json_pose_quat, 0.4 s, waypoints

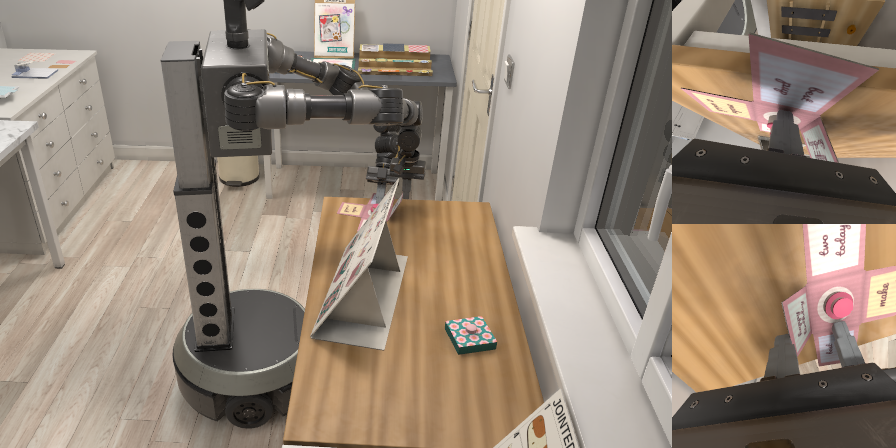R 564 -40 817, 1 0 -100, -94 34 -1, 0. L 484 17 757, -23 -63 -74, 94 -34 0, 0. Camera 149 -1856 1855, 8 84 -53, 100 -10 0
{"right": {"position": [0.564, -0.040, 0.817], "rotation": [0.004, -0.576, 0.817, -0.003], "gripper": 0.000}, "left": {"position": [0.484, 0.017, 0.757], "rotation": [0.205, 0.764, 0.537, -0.293], "gripper": 0.000}}

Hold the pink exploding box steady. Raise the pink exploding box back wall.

{"right": {"position": [0.507, -0.020, 0.821], "rotation": [0.000, -0.577, 0.817, 0.000]}, "left": {"position": [0.484, 0.017, 0.753], "rotation": [0.204, 0.765, 0.538, -0.291], "gripper": 0.001}}
